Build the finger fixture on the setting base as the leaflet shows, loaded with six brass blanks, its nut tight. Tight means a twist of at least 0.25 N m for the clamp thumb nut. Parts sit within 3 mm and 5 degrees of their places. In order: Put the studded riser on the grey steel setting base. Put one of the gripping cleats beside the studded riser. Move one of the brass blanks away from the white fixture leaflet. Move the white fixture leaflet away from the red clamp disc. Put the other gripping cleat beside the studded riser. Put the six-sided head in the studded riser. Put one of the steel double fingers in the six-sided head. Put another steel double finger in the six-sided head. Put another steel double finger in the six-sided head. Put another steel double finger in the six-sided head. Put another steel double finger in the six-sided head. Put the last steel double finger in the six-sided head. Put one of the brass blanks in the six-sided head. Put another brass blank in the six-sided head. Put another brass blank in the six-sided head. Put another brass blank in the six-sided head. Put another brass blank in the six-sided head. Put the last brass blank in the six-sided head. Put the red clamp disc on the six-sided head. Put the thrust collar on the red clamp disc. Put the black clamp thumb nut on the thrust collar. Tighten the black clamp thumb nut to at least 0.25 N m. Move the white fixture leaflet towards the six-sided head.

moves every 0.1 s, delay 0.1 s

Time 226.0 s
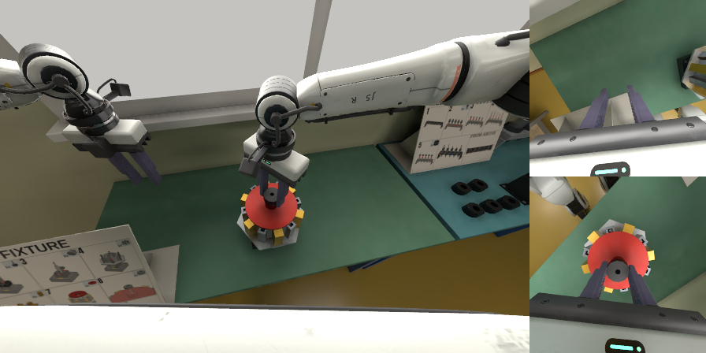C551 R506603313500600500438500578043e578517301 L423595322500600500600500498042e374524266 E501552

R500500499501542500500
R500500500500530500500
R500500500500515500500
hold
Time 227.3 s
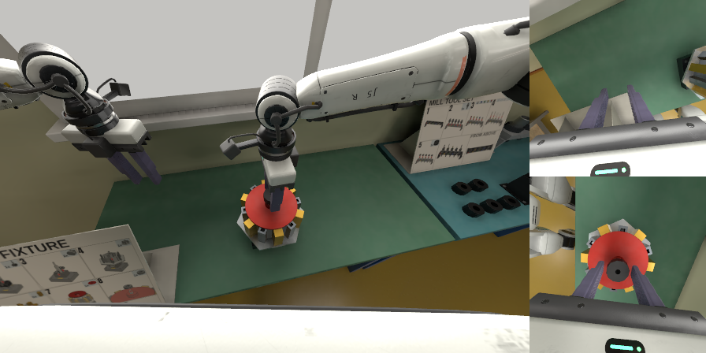C551 R506603313500600500477500597058e577514300 L423595322500600500600500498042e374524266 E501552

R500500500500455500500
R500500500500447499500
R500500501500446499500
R500500500500445500500
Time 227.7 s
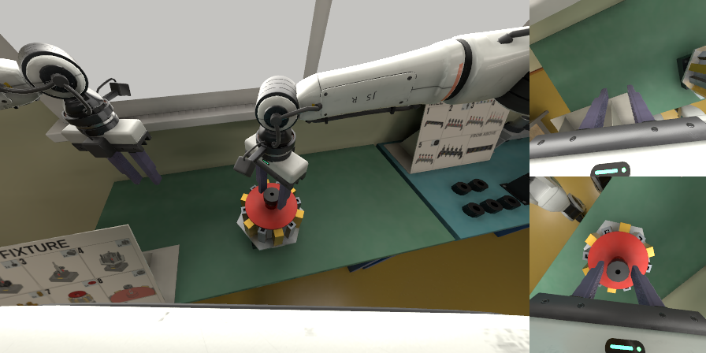C551 R506603313501600500417500555058e578517301 L423595322500600500600500498042e374524266 E501552

R500500500500445500500
R500500500500445500500
R500500500500445500500e501502500
R500500500500446500500
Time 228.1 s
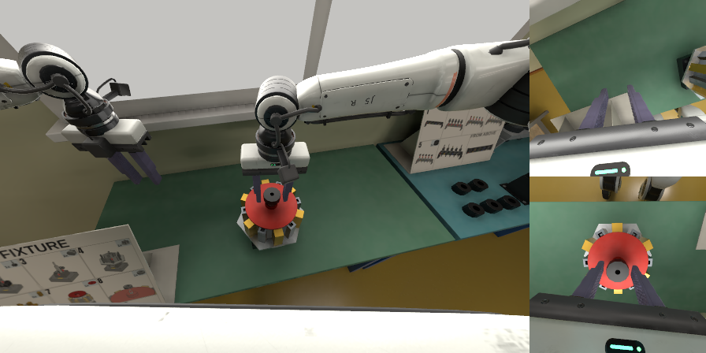C551 R506602313500600500403500475058e579520301 L423595322500600500600500498042e374524266 E501552

R500500500500446500500
R500500500500445500500
R500500500500445500500
R500500500500445499500
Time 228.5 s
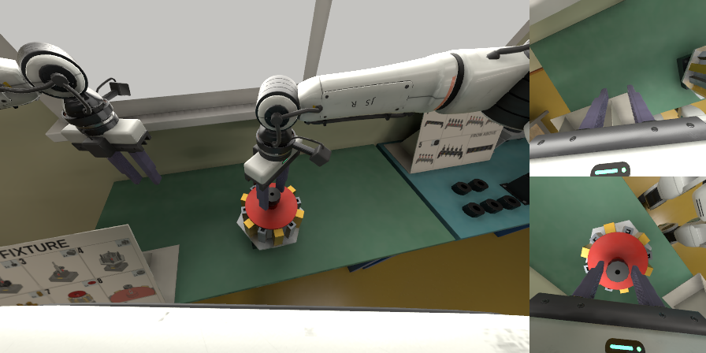C551 R506602313500600500454500411058e579522302 L423595322500600500600500498042e374524266 E501552

R500500500500446499500
R500500500500446500500
R500500500500445500500e501501500
R500500500500445500500
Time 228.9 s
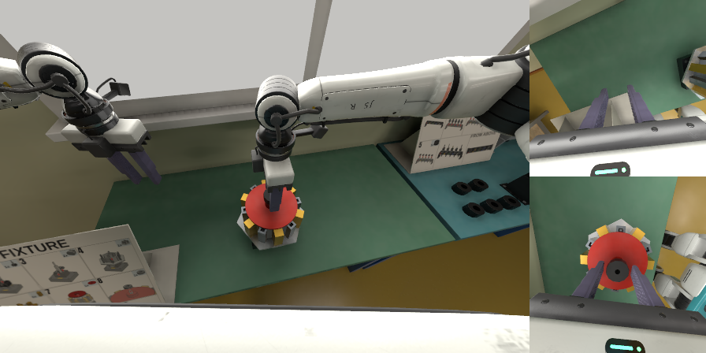C551 R506602313500600500535500406058e579524302 L423595322500600500600500498042e374524266 E501552

R500500500500445500500
R500500500500445499500
R500500500500446499500
R500500500500446500500
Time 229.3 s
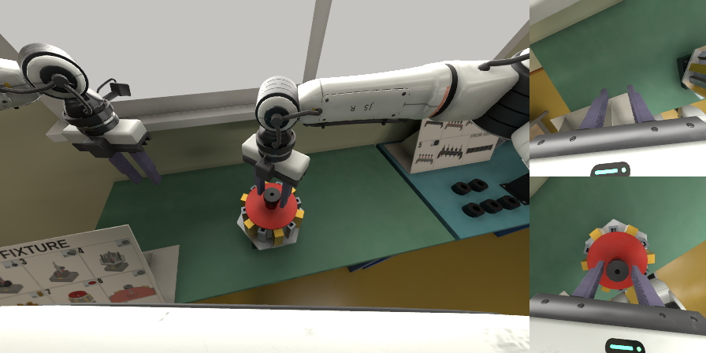C551 R506603313500600501593500463058e580526302 L423595322500600500600500498042e374524266 E501552

R500500500500445500500
R500500500500445499500
R500500500500448499500e500500500
R500500500500458500500
